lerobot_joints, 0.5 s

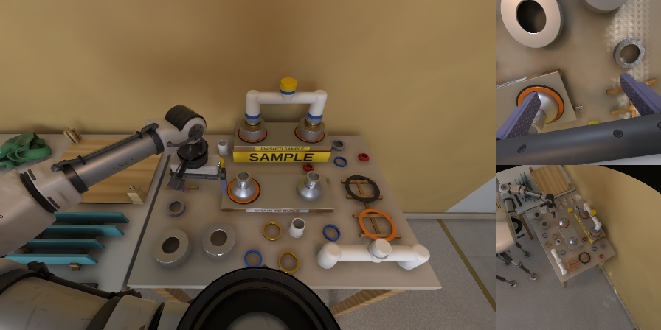R joints -92 101 89 127 -99 -85 -38, 578 175 927, 0 0 -100, -5 100 0, 110. Torso joints 631. Base. Camera 248 9 1420, 66 8 -75, 11 -99 0
{"j1.pos": -91.7, "j2.pos": 100.6, "j3.pos": 88.8, "j4.pos": 127.5, "j5.pos": -99.0, "j6.pos": -84.5, "j7.pos": -38.4, "grip.pos": 100, "t1.pos": 631.3, "forward.pos": 0.0, "left.pos": 0.0, "turn_left.pos": 0.0}

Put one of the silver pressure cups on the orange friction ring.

{"j1.pos": -103.4, "j2.pos": 97.0, "j3.pos": 94.7, "j4.pos": 128.4, "j5.pos": -92.5, "j6.pos": -82.2, "j7.pos": -27.5, "grip.pos": 100, "t1.pos": 631.4, "forward.pos": -0.2, "left.pos": 0.1, "turn_left.pos": 0.0}
